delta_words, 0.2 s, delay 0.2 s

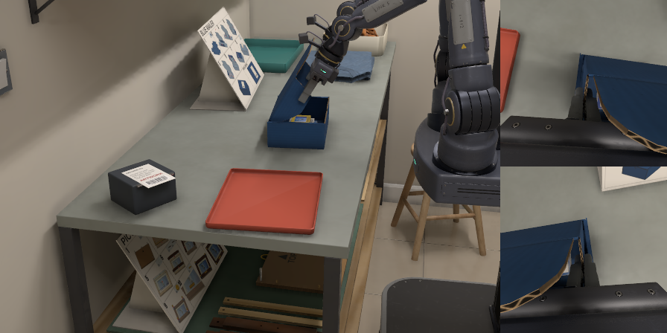R 172 563 1953, -49 87 8, 22 3 97, 2. L 134 562 1743, -50 86 8, 12 -3 99, 2. Base. Camera 1540, -1 40 92, 100 2 0

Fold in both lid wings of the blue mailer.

R right 15 down 24 near 2 tipaway 2 tipleft 13 open 1 L right 15 down 25 near 1 tipaway 2 cw 1 tipleft 12 open 1 B500500500
